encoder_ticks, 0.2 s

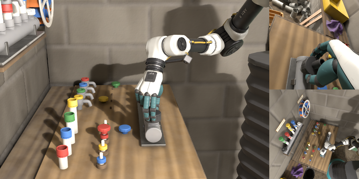R joints -15 44 122 58 -65 -26, 354 -290 112, -1 0 -100, 71 71 0, 44, tips 14 16 124, 24 74 125, 7 75 125, -10 41 56, -22 41 51. Torso joints 447. Base. Camera 831 609 552, -39 -86 -33, -91 42 0
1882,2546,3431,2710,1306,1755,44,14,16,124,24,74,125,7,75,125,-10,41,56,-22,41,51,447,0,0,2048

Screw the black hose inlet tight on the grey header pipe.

1835,2431,3487,2413,1303,2049,29,17,35,121,23,63,123,6,63,122,-10,43,55,-21,41,51,447,0,0,2048
